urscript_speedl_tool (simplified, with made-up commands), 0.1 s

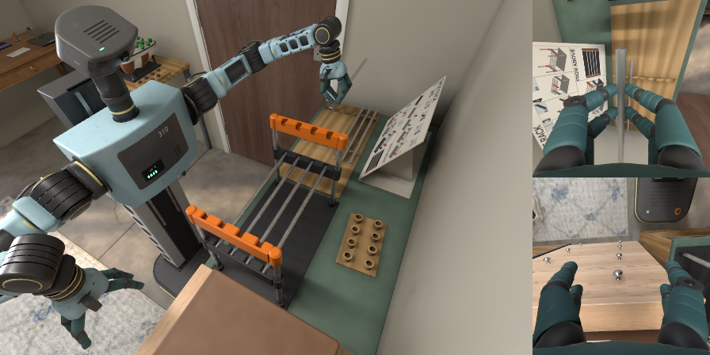R -375 580 168, 0 100 0, 55 0 83, 112, tips 19 -66 131, 19 66 131, -19 66 131, -19 -66 131. L 209 547 834, 23 96 -13, -83 26 49, 6, tips 19 11 130, 19 -11 131, -19 -11 131, -19 11 131. Base. Camera 835, -6 75 66, 100 7 0

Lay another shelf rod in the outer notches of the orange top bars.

right: speedl(in_tool([0.000, 0.000, 0.000, 0.00, 0.00, 0.00]), a=5)
right: rq_move(0)
right: set_thumb([0.000, 0.000, 0.000])
right: set_index([0.000, 0.000, 0.000])
right: set_middle([0.000, 0.000, 0.000])
right: set_ring([0.000, 0.000, 0.000])
left: speedl(in_tool([0.202, -0.048, -0.122, 0.00, 0.00, 0.00]), a=5)
left: rq_move(255)
left: set_thumb([0.000, 0.000, 0.000])
left: set_index([0.000, 0.000, 0.000])
left: set_middle([0.000, 0.000, 0.000])
left: set_ring([0.000, 0.000, 0.000])
set_base([0.000, 0.000, 0.00])
